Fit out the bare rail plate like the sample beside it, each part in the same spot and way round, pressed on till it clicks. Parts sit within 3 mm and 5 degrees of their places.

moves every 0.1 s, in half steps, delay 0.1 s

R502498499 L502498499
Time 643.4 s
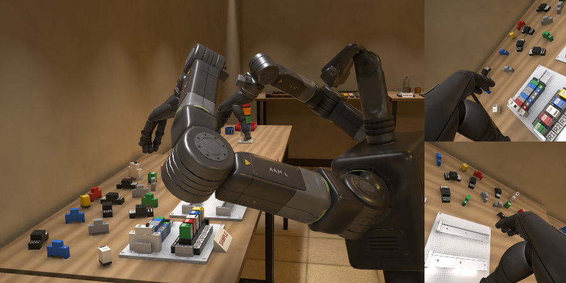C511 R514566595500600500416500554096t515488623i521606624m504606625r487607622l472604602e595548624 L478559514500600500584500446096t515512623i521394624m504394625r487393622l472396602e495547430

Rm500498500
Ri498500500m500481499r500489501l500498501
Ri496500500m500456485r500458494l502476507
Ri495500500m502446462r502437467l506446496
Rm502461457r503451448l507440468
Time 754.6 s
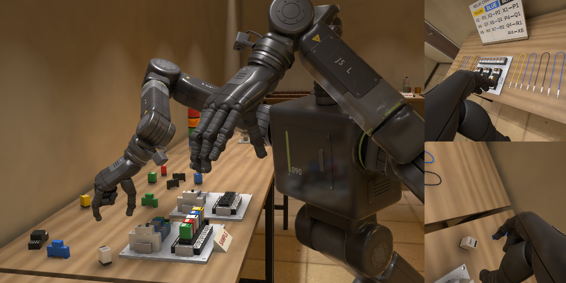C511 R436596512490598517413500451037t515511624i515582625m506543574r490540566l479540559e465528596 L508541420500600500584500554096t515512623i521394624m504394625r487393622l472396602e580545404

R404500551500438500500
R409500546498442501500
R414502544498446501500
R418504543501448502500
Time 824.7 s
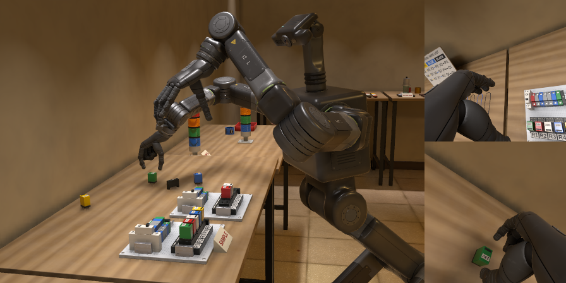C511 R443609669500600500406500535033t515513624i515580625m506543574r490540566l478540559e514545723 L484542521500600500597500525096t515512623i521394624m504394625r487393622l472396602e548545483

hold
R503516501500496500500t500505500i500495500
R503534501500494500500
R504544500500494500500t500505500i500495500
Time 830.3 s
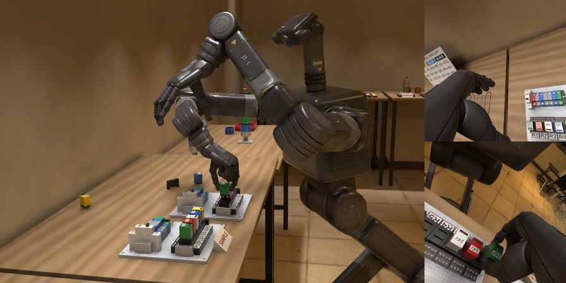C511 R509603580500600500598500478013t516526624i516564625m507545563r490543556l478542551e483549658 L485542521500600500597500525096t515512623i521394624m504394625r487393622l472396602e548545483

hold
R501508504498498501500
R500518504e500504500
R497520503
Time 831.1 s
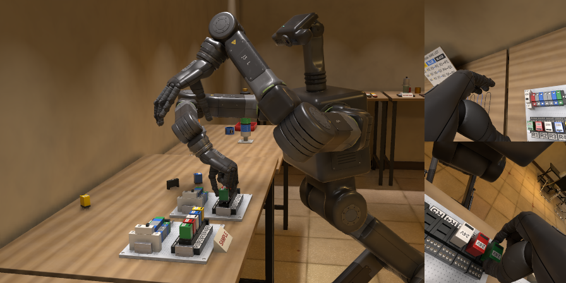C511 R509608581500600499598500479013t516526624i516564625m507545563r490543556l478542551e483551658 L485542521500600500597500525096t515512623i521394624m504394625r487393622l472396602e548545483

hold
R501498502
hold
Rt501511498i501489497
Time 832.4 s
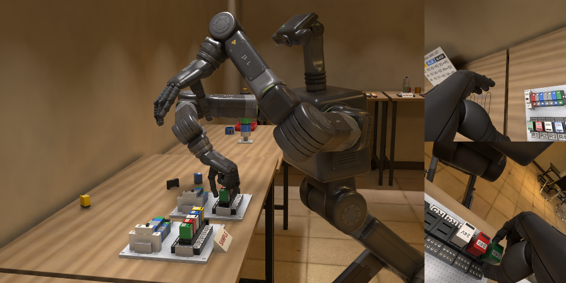C511 R509608581500600500598500479028t515517625i515576626m507544567r490542557l478541552e483551658 L485542521500600500597500525096t515512623i521394624m504394625r487393622l472396602e548545483

Rm499500505r500499506
Rm500500504r500499505l501499503
R501494502m500500503
R501476502r500500502l501499502
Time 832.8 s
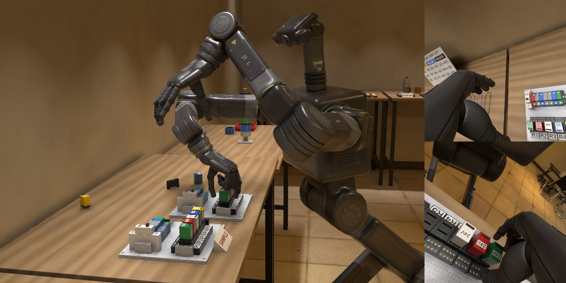C511 R509608581500600500598500479034t515513624i515580626m506544573r490540565l479539557e483551658 L485542521500600500597500525096t515512623i521394624m504394625r487393622l472396602e548545483

R502452506l500500502
R497428520e504462520
R492418540500496500500e506456538
R482436569500490500500e508472559
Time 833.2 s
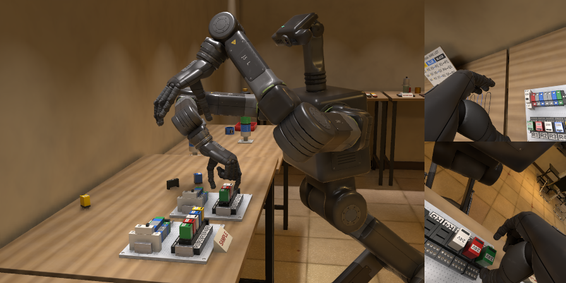C511 R508597583499600499598500480034t515513624i515580626m506544574r490540566l478539559e483544662 L485542521500600500597500525096t515512623i521394624m504394625r487393622l472396602e548545483

R476464597500484500500e510490575
R472486614500482500500e513506589
R471496617500480500500e518506585
R470500615502480499500
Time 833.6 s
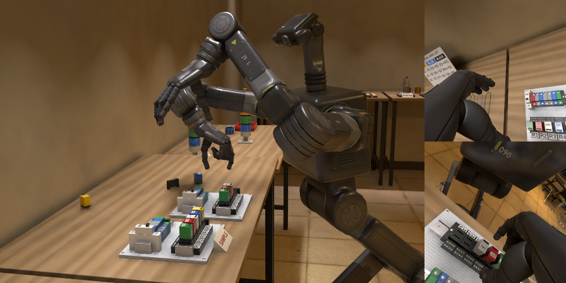C511 R503590603499600498600501490034t515513624i515580626m506544574r490540566l478539559e486544680 L485542521500600500597500525096t515512623i521394624m504394625r487393622l472396602e548545483

R471500617502480499500
R471502617502480499500e531512578
R472504614502478499500e532510571
R472506614503478501500e534512566
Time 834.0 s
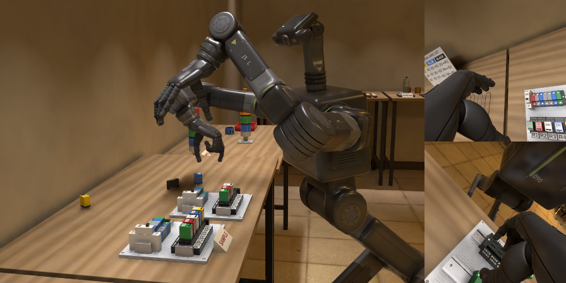C511 R496591626500600499600500505034t515513624i515580626m506544574r490540566l478539559e492546697 L485542521500600500597500525096t515512623i521394624m504394625r487393622l472396602e548545483

R472512614503480501500e538514565
R471520612502480499500e541508561
R472534610502480499500e540502553
R474550594503482501500e536494544
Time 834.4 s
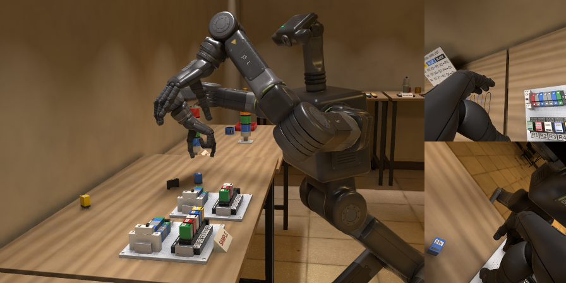C511 R490594650500600499598500519034t515513624i515580626m506544574r490540566l478539559e501548710 L485542521500600500597500525096t515512623i521394624m504394625r487393622l472396602e548545483

R480560576503486501500e528504532
R488560547e516512519
R496550523
R498528507
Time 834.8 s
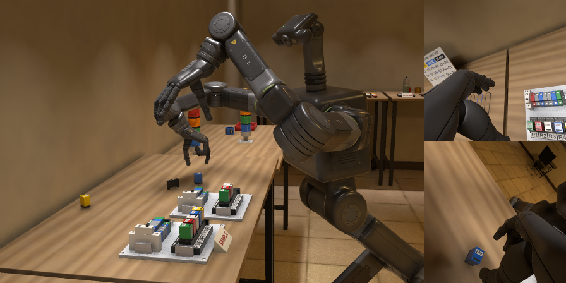C511 R486606663500600500596500527034t515513624i515580626m506544574r490540566l478539559e505549715 L484541521500600500597500525096t515512623i521394624m504394625r487393622l472396602e548544483

hold
hold
hold
hold
R502498499
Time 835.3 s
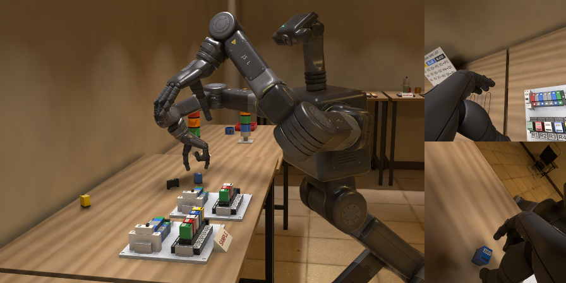C511 R486609664500600500596500527034t515513624i515580626m506544574r490540566l478539559e505550715 L484542521500600500597500525096t515512623i521394624m504394625r487393622l472396602e548545483

R503498497
hold
hold
hold
R502518499t500505500i500495500
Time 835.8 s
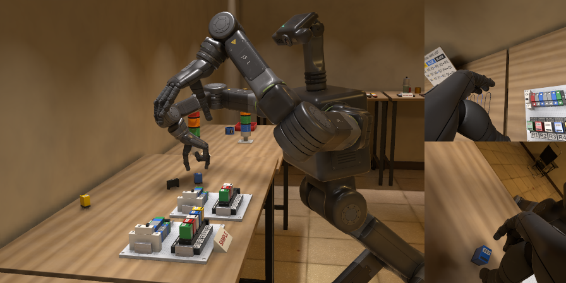C511 R486609663500600500596500527034t515513624i515580626m506544574r490540566l478539559e505550715 L484542521500600500597500525096t515512623i521394624m504394625r487393622l472396602e548545483

R504536499500498500500
R504544500t500505500i500495500
R503540501t500504500i500494500
R500524500t500504500i500494500
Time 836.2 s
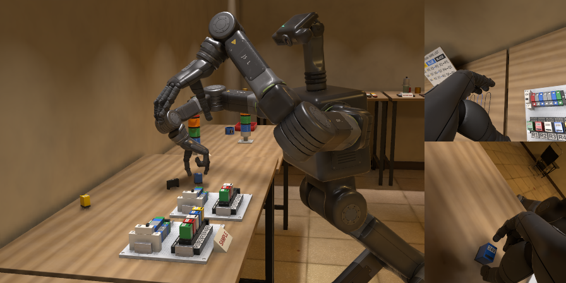C511 R486616663500600500596500528026t515518625i515575626m506544574r490540566l478539559e504553714 L484542521500600500597500525096t515512623i521394624m504394625r487393622l472396602e548545483

R502508499t500504500i500494500
R502498499t499504500i499494500
Rt499504500i499494500
Rt500505500i500493500
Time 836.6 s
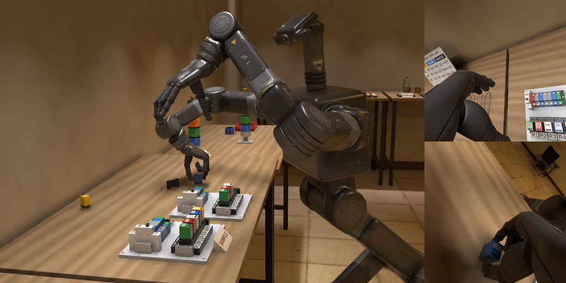C511 R486618663500600500596500528018t515523625i515568626m506544574r490540566l478539559e504554714 L485542521500600500597500525096t515512623i521394624m504394625r487393622l472396602e548545483

Rt500505500i501493500
Rt500502499i500496499
Rt501507498i501492497m500500499r500500499l501501499
R502494499t501513497i502487496m500500497r500500497l501501498
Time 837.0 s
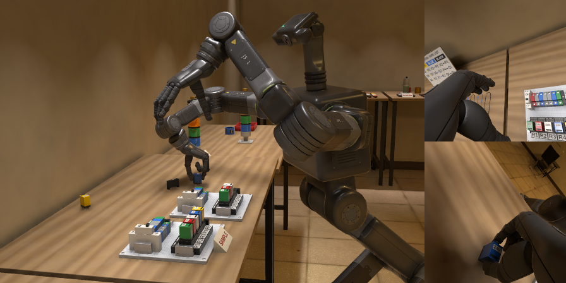C511 R486618663500600500596500528015t515524625i515564626m506544574r490540566l478539559e504554714 L484542521500600500597500525096t515512623i521394624m504394625r487393622l472396602e548545483

R502478499t501516496i502486495l501500497
R499456498500504500500m500500497r500500497l501500497
R494434491500516500500t501516496i502486495m500500497r500500497e503474501
R489420483500534500500m500500497r500500497l500500498e502468499
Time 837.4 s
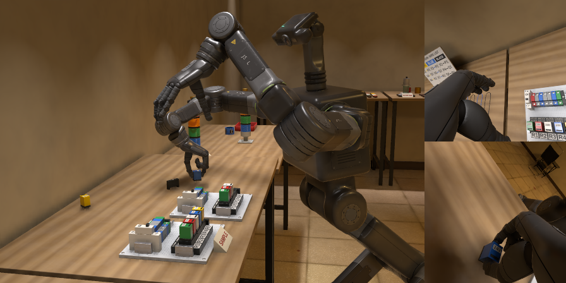C511 R486612663500600500597500526013t515525624i515563625m506544571r490540562l479539556e504551714 L484542521500600500597500525096t515512623i521394624m504394625r487393622l472396602e548545483

R484424476500552500500e502476499
R480438471500562500500m500500497r500501497l500500498e506484504
R477450468500568500500e506486504
R477456462500570500500m500500497r500501497l500501498e506488504
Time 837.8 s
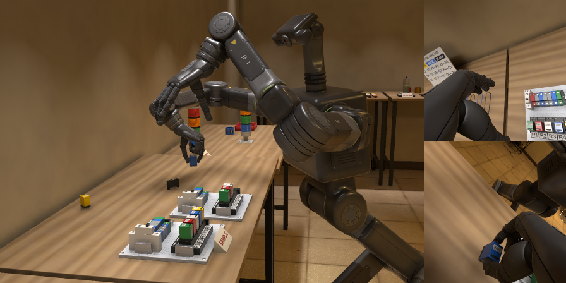C511 R482598658500600500599500488013t515525624i515563625m506544567r490541559l479539553e505546715 L484542521500600500597500525096t515512623i521394624m504394625r487393622l472396602e548545483

R477462457500570500500e506488504
R475464454500570500500t502516496m500500497r500501498l500501499e506488504
R478470450500570500500e506490504
R481474447498570501500e510492509
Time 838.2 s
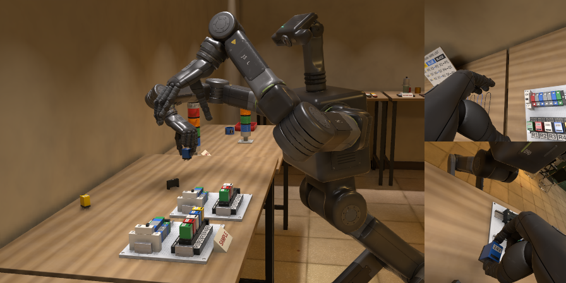C511 R476591649500600500581500441013t515525624i515563625m506544564r490542557l478541552e506544715 L484542521500600500597500525096t515512623i521394624m504394625r487393622l472396602e548545483

R486478443499570503500m500501499r499501499l500501499
R491482443501570502500
R498486441500570500500
R504490438498570501500e511488506
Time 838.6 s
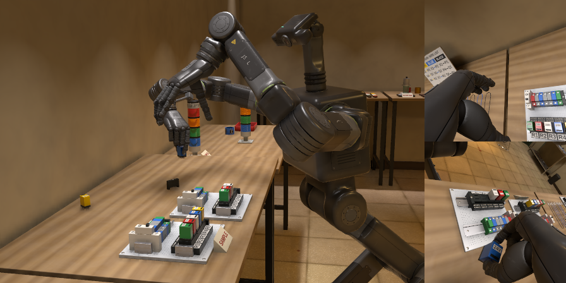C511 R473587637500600501542500409014t515525624i515563625m506545563r490543556l478542551e508542717 L485542521500600500597500525096t515512623i521394624m504394625r487393622l472396602e548545483

R515494438499570503500e514480508
R522496442501572502500e512474504
R531496447501570502500e511468502
R536498449500568500500
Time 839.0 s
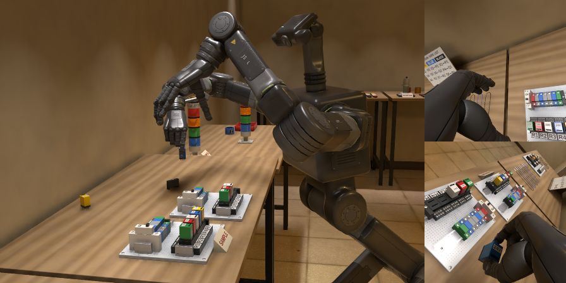C511 R476586625500600501492501400014t515525624i515563625m506545563r489543556l478542551e510537717 L484542521500600500597500525096t515512623i521394624m504394625r487393622l472396602e548545483

R542498454498566501500
R544498459498566501500
R548498464500566500500
R549498466500566500500
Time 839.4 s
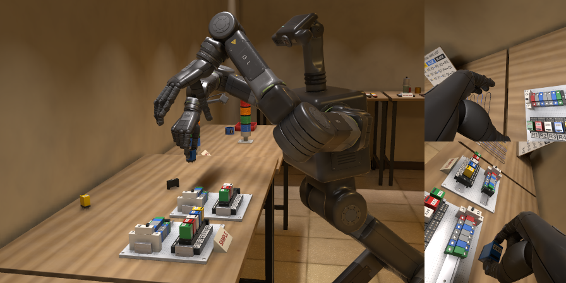C511 R484586616500600500448500414014t515525624i515563625m506545563r489543556l478542551e509528712 L485542521500600500597500525096t515512623i521394624m504394625r487393622l472396602e547545483

R552498467498568501500e474436428
R554498468498572501500e472426406
R556502472500572500500e472424384
R556508474500572500500e474430368
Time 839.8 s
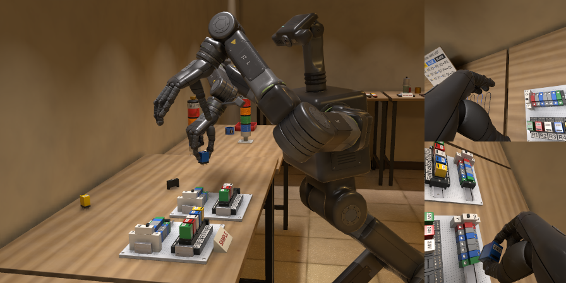C511 R495586609500600500414500449014t515525624i515563625m506545563r489543556l478542551e504514694 L484542521500600500597500525096t515512623i521394624m504394625r487393622l472396602e547545483

R557514476497572499500e483440357
R557522480497572499500e491454351
R554536483500566500500e493474350
R548556486500558500500e492498353
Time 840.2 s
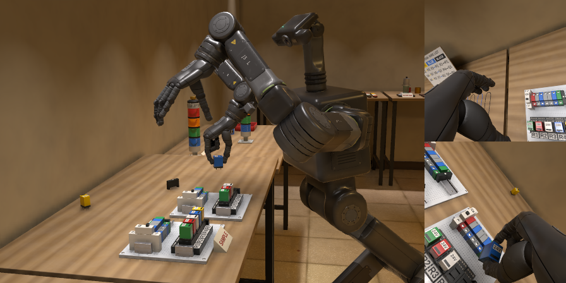C511 R506590604500600500400500497014t515525624i515563625m506545563r489543556l478542551e501504664 L485542521500600500597500525096t515512623i521394624m504394625r487393622l472396602e548545483

R535562491500540500500
R518556497499520498500
R507536502
R501516504
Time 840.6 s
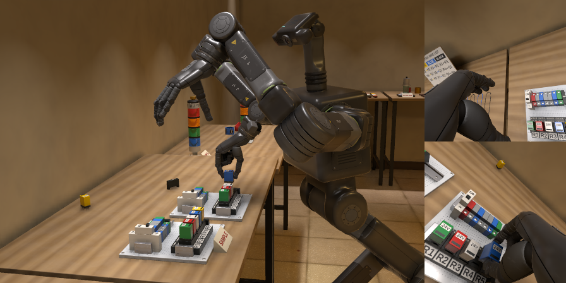C511 R512602602500600500402500521014t515525624i515563625m506545563r489543556l478542551e499508647 L485542520500600500597500525096t515512623i521394624m504394625r487393622l472396602e548545483

hold
hold
R502498499
R503508501
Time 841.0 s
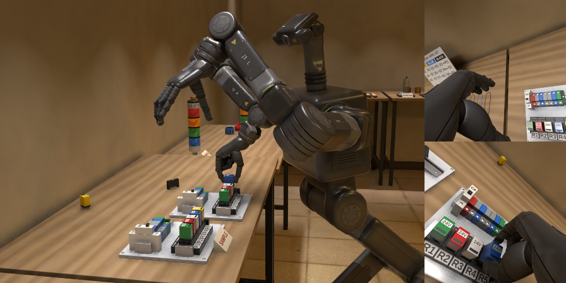C511 R512603602500600500402500521014t515525624i515563625m506545563r489543556l478542551e499509646 L485542521500600500597500525096t515512623i521394624m504394625r487393622l472396602e548545483

R503516503
R504518505
R503516503e486524492
R501512502e482530498
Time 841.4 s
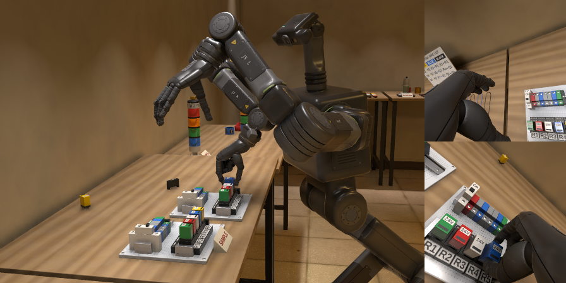C511 R513606602500600500402500521014t515525624i515563625m506545563r489543556l478542551e497512644 L485542521500600500597500525096t515512623i521394624m504394625r487393622l472396602e548545483

R501510502e483528500
Re491516499
hold
hold
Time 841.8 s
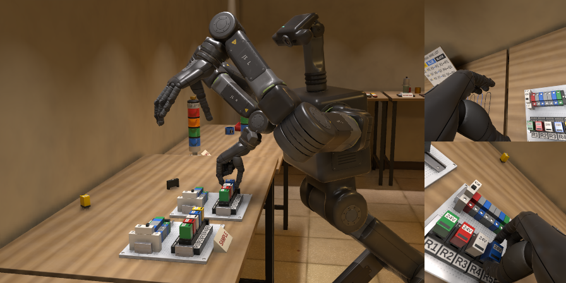C511 R513608602500600500402500521013t515525624i515563625m506545563r489543556l478542551e495515645 L485542521500600500597500525096t515512623i521394624m504394625r487393622l472396602e547545483

hold
R501494502
R501484502
R501484502
hold
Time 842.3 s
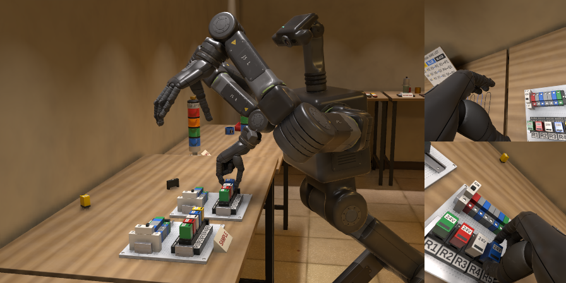C511 R513606602501600500402501521014t515525624i515563625m506545563r489543556l478542551e495514646 L484542521500600500597500525096t515512623i521394624m504394625r487393622l472396602e547545483

hold
hold
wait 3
R501500504
hold
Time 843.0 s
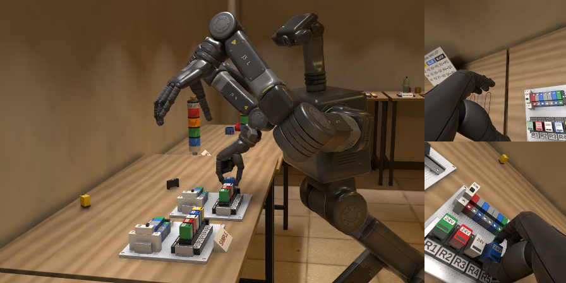C511 R513606602500600500402500521014t515525624i515563625m506545563r489543556l478542551e495514646 L485542521500600500597500525096t515512623i521394624m504394625r487393622l472396602e547545483

hold
R501498502
hold
R501502502
R501508504497500499500
R501512504
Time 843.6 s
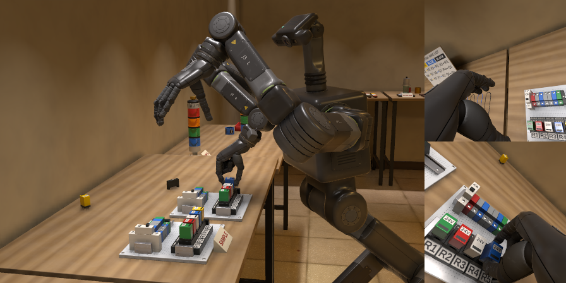C511 R513606602500600500402500521014t515525624i515563625m506545563r489543556l478542551e495515646 L485542521500600500597500525096t515512623i521394624m504394625r487393622l472396602e547545483

R501512504
R501508502
hold
hold
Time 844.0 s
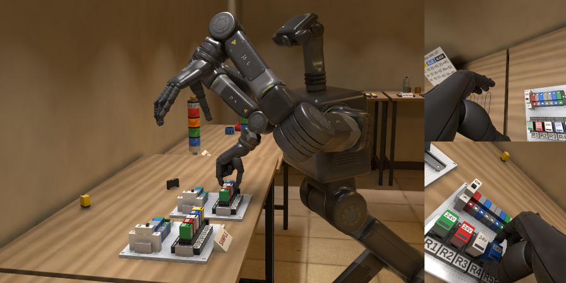C511 R513609602501600499402501521014t515525624i515563625m506545563r489543556l478542551e494516645 L485542521500600500597500525096t515512623i521394624m504394625r487393622l472396602e547545483

hold
Rt501508498i501493498
Rt500501500i500499500
Rt500499500i500501500
Rt500498500i500501500
Rt500498500i500502500
Rt500498500i500502500
Rt500493500i500510500m500499504r500499504l501499503
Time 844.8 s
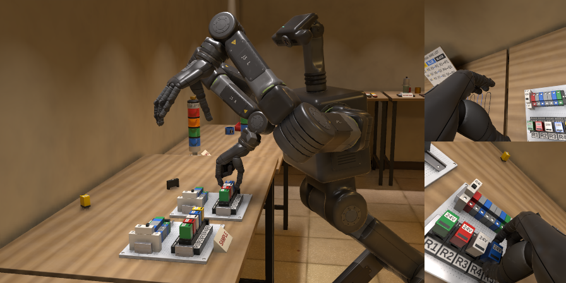C511 R513609602501600499402501521018t515522624i515566625m506545563r489543556l478542551e494516645 L485542521500600500597500525096t515512623i521394624m504394625r487393622l472396602e547545483

Rt500488500i500515500m500499506r500499503
Rt500484500i500518500m500500506r500498506l501498506
Rt500486500i500515500m500500506r500499504
Rt500492500m500499505l500500503
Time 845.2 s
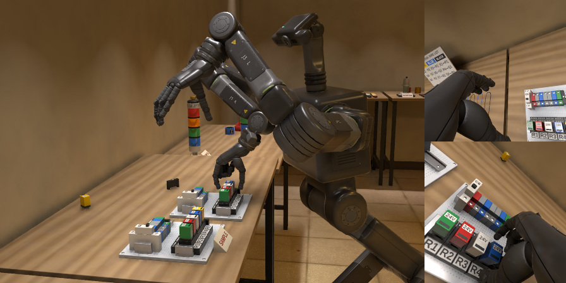C511 R513609602501600499402501521044t515506625i515586626m506544570r490540562l479539557e494516645 L485542521500600500597500525096t515512623i521394624m504394625r487393622l472396602e547545483

Rm500499504r500500502l500500502
Rr500500502
Rr500500502
R501486502r500500502l501500501
R501466502
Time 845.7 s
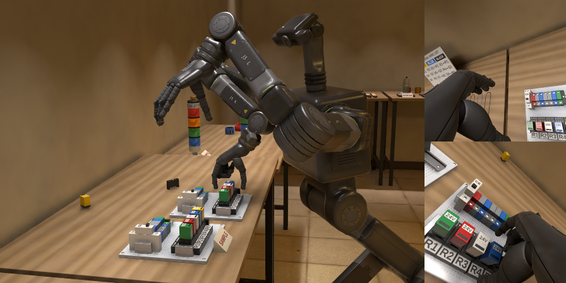C511 R513608602501600499402501521048t515503624i515590626m506543574r490541564l478539559e494516646 L485542521500600500597500525096t515512623i521394624m504394625r487393622l472396602e547545483

R496440506
R485418512500498500500
R458422525500488500500
R422452543500472500500e510502646
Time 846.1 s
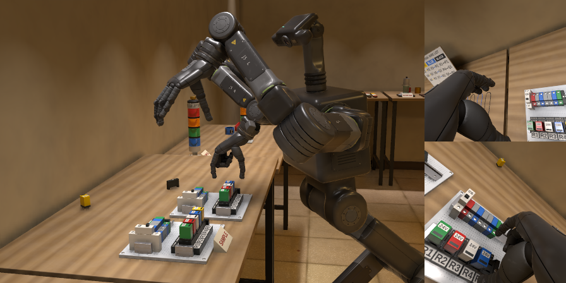C511 R510595604501600499402501519048t515503624i515590626m506543574r490541565l479539559e498509660 L485542521500600500597500525096t515512623i521394624m504394625r487393622l472396602e547545483

R397478560500460500500e510534674
R392492570501456502500e521556679
R397498577501454502500e539570672
R402500584501454502500e557578662
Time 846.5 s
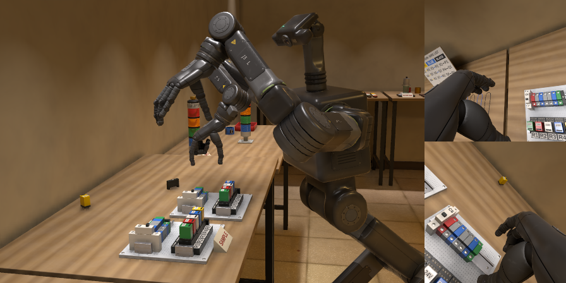C511 R489591616501600500400501492048t515503624i515590626m506543574r490541566l479539559e502519696 L484542521500600500597500525096t515512623i521394624m504394625r487393622l472396602e548545483

R409502591499454503500e572584646
R418506599499454503500e580584623
R431516604501454502500
R445532607501454502500
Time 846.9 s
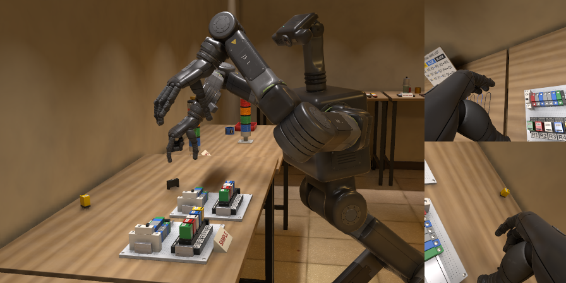C511 R471592635501600499408501460048t515503624i515590626m506543574r490541566l479539559e517536723 L485542521500600500597500525096t515512623i521394624m504394625r487393622l472396602e548545483

R463552598501458502500
R481570578501466504500
R494572550501478504500
R499560524501488502500
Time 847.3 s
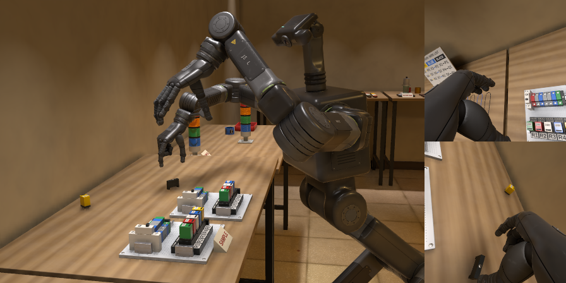C511 R463604653500600500422500437048t515503624i515590626m506543574r490541566l479539559e528549732 L484541521500600500597500525096t515512623i521394624m504394625r487393622l472396602e547545483

R500538506e503518503 Le502500499
R502516499
hold
R502496499
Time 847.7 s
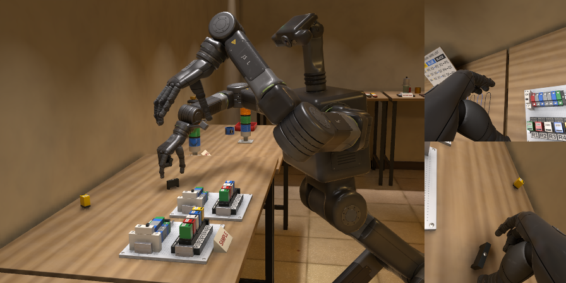C511 R463611655500600500424500435048t515503624i515590626m506543574r490541566l479539559e529552733 L484542521500600500597500525096t515512623i521394624m504394625r487393622l472396602e548545483

hold
R502506499t500504500i500496500
R502518499500498500500
R500528500t500504500i500496500
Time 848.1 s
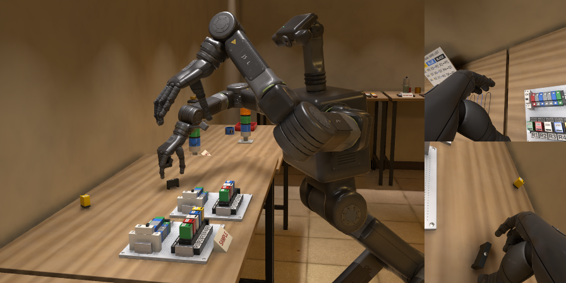C511 R463613655500600500425500434044t515506624i515587626m506543574r490541566l479539559e529552732 L485542521500600500597500525096t515512623i521394624m504394625r487393622l472396602e548545483

R500530500t500504500i500496500
R502524499t500504500i500496500
Rt500504500i500496500
R504502499t500504500i500495500
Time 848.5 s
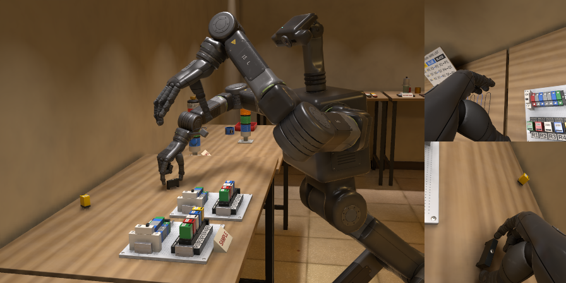C511 R463618655500600500425500434037t515510624i515582626m506543574r490541566l479539559e528552732 L484542521500600500597500525096t515512623i521394624m504394625r487393622l472396602e548545483

Rt500504500i500495500
Rt500503500i500495500
Rt500503500i500494500
Rt500504500i500494500
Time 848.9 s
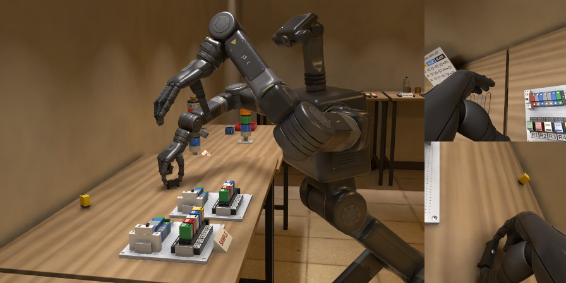C511 R463618655500600500425500434030t515514624i515576626m506543574r490541566l479539559e528552732 L484542521500600500597500525096t515512623i521394624m504394625r487393622l472396602e548545483

Rt500499500i500499500
Rt501505500i501495499
Rt501511499i501489498m500500497r500500497l500500498
Rt501516498i501486497
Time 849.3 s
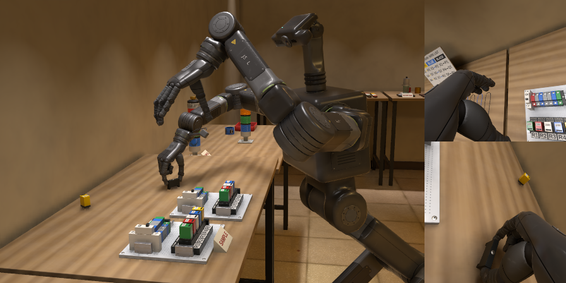C511 R463618655500600500425500434029t515515625i515573625m506543573r490541565l479539559e528552732 L484542521500600500597500525096t515512623i521394624m504394625r487393622l472396602e548545483

R502496499m500500497r500500497l501500497
Rt501516497i502485497m500500497r500500497
Rm500500497l501501498
Rm500500497r500500497l500500498
